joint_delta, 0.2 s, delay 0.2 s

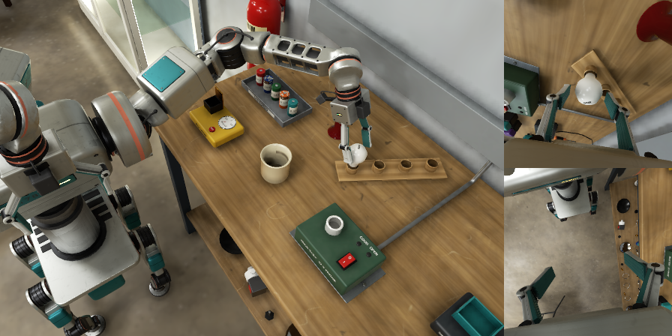R joints 158 -6 -78 65 -106 146 -154, 411 82 344, 0 0 -100, 0 100 0, 144. L joints 47 108 -25 73 -95 89 139, 498 820 109, 40 7 -91, -17 99 0, 79. Torso joints 145. Camera 923 156 994, -49 34 -80, 56 83 0

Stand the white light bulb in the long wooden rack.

R500500500501500500500501 L456565572461522587439540
